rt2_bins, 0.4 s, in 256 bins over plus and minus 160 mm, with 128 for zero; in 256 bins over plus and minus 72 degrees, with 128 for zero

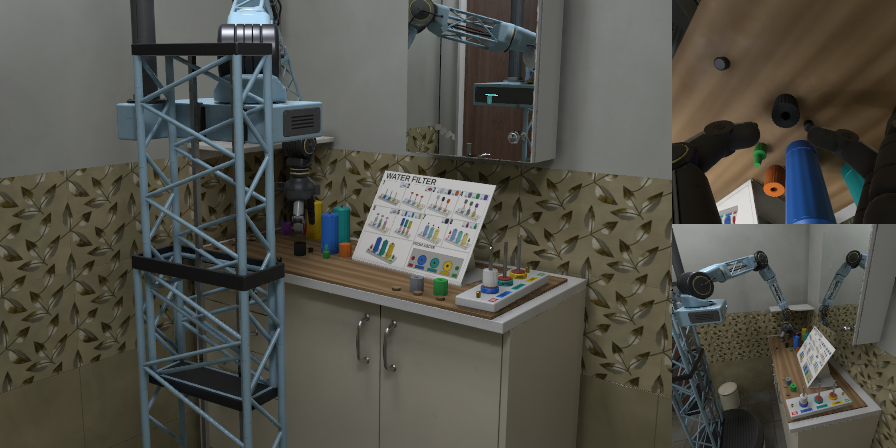R 653 309 945, -1 -1 -100, 84 54 -2, 48, tips 0 -37 157, 30 119 162, 0 34 160, -30 124 157. Base. Camera -1349 -1188 1493, 81 55 -20, 56 -83 0

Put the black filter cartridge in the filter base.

0 128 130 123 128 128 129 174 128 128 128 128 128 128 128 128 128 128 128 128 128 128 128
